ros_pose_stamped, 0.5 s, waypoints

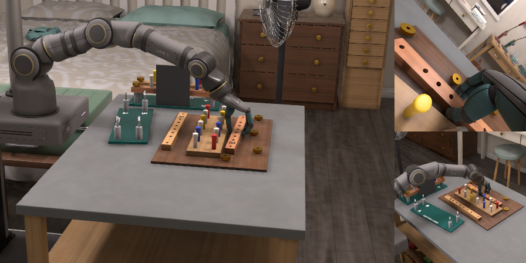R 703 -98 25, 0 0 -100, 100 -5 0, 23, tips 13 20 105, 18 55 106, 3 56 105. Base. Camera 834 -1861 662, -13 93 -34, 99 15 2
pose: {position: {x: 0.7029, y: -0.0984, z: 0.0255}, orientation: {x: 0.725, y: 0.689, z: -0.001, w: 0.000}}
gripper: {position: 0.0226}
thumb: {thumb_x: 0.0127, thumb_y: 0.0202, thumb_z: 0.1050}
index: {index_x: 0.0177, index_y: 0.0550, index_z: 0.1058}
middle: {middle_x: 0.0035, middle_y: 0.0557, middle_z: 0.1054}
base: {forward: 0.0000, left: 0.0000, turn_left: 0.000}

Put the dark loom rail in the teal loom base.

pose: {position: {x: 0.7030, y: -0.0980, z: 0.0424}, orientation: {x: 0.737, y: 0.676, z: -0.001, w: 0.000}}
gripper: {position: 0.0068}
thumb: {thumb_x: 0.0137, thumb_y: 0.0302, thumb_z: 0.1021}
index: {index_x: 0.0174, index_y: 0.0496, index_z: 0.1044}
middle: {middle_x: 0.0035, middle_y: 0.0527, middle_z: 0.1044}
base: {forward: 0.0000, left: -0.0001, turn_left: 0.000}
